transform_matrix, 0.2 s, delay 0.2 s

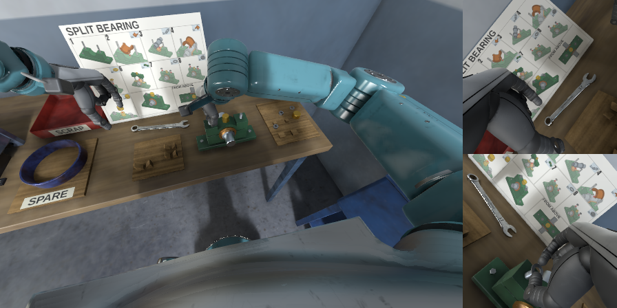R 497 -17 113, 0 0 -100, 97 24 0, 6, tips 18 32 107, 18 61 107, 6 45 63. L 496 216 180, 0 0 -100, -98 21 0, 40, tips 16 -9 124, 15 -84 126, 6 -43 74. Base. Camera 155 -14 449, 52 -11 -85, -20 -98 0
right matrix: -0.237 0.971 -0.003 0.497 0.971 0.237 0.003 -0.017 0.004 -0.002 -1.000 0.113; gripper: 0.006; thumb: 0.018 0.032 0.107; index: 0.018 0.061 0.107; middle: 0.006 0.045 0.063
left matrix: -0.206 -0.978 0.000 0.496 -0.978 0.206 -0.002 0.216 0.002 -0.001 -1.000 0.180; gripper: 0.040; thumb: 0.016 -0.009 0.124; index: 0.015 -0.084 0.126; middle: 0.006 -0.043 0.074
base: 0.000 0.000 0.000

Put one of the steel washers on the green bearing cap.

right matrix: -0.237 0.972 -0.002 0.495 0.972 0.237 0.004 -0.017 0.004 -0.001 -1.000 0.109; gripper: 0.000; thumb: 0.018 0.035 0.105; index: 0.019 0.057 0.106
